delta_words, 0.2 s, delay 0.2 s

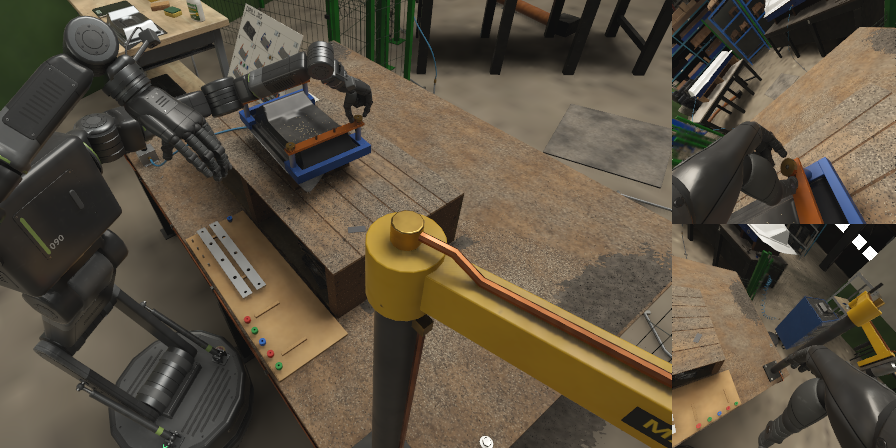R -270 452 595, -1 100 0, 94 1 -33, 96, tips 15 -12 123, 21 106 124, 4 106 125, -13 107 122, -28 104 102. L 26 692 1087, -1 100 0, -82 0 -57, 18, tips 15 -24 124, 15 -71 125, 6 -43 70, -10 -41 62, -21 -39 56. Base. Camera 1090, -4 73 69, 100 5 0

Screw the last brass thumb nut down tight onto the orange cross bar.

R right 0 L left 1 close 10t501492499i500508499m500500502r500500502l500499501 B500500500
